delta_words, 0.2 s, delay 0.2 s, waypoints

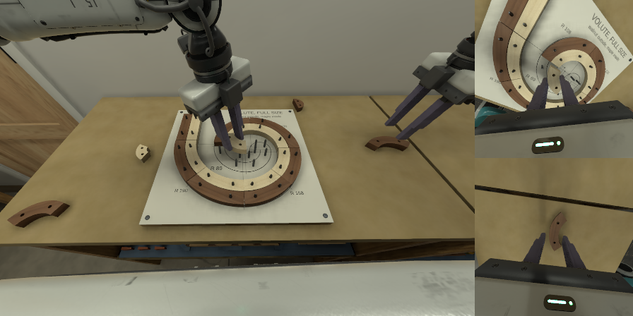R 448 303 332, -1 100 0, 0 0 -100, 44. L -11 289 275, 17 99 2, 69 -13 71, 31. Base. Head -2 53. Camera 366, 0 80 60, 100 0 0

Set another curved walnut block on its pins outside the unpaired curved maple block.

R right 6 down 9 tipaway 0 L up 1 away 1 ccw 1 close 12 B500500500 E497498
